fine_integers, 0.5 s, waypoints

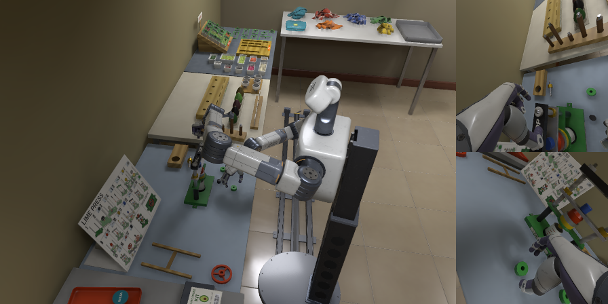R 437 -99 807, 0 0 -100, 76 65 0, 61, tips 15 10 125, 23 86 125, 6 85 125, -10 40 66, -21 39 59. L 603 -100 1029, 6 18 -98, -76 65 8, 41, tips 15 -10 117, 14 -89 121, 6 -44 70, -10 -40 60, -22 -40 55. Base. Camera 26 1223 2088, 25 -75 -62, -94 -33 2
43717,-9900,80702,-13068,-28561,40,6097,1533,955,12462,2325,8590,12548,607,8515,12540,-1029,3978,6582,-2112,3885,5947,60264,-10038,102928,-12483,27347,2169,4115,1541,-1047,11653,1441,-8927,12107,640,-4397,6968,-981,-4038,6036,-2172,-3955,5470,0,0,0

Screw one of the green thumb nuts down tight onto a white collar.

43692,-9823,80719,-13162,-28550,15,5690,1482,1061,12451,2321,8369,12551,608,8242,12539,-1038,3985,6644,-2187,3893,6036,53504,-520,103262,-9564,28825,920,6938,1484,998,12350,1567,-10395,12453,640,-4375,7406,-1006,-4032,6560,-2098,-3811,5776,-8,12,2
